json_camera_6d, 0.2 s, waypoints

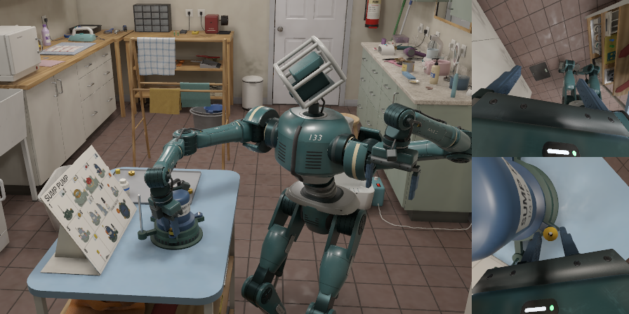R -211 237 1613, 15 84 52, 73 27 -63, 37. L 423 88 1354, 0 92 39, -80 -23 55, 110. Base. Camera 924, 0 -92 -39
{"right": {"position": [-0.211, 0.237, 1.613], "rotation": [0.669, -0.473, 0.573, 0.728, 0.266, -0.632], "gripper": 0.037}, "left": {"position": [0.423, 0.088, 1.354], "rotation": [-0.595, 0.316, -0.740, -0.804, -0.232, 0.548], "gripper": 0.110}, "base": [0.000, 0.000, 0.000]}

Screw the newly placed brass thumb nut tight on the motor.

{"right": {"position": [-0.209, 0.237, 1.612], "rotation": [0.318, -0.551, 0.771, 0.946, 0.127, -0.299], "gripper": 0.042}, "left": {"position": [0.424, 0.088, 1.354], "rotation": [-0.595, 0.316, -0.739, -0.804, -0.232, 0.548], "gripper": 0.110}, "base": [0.000, 0.000, 0.000]}
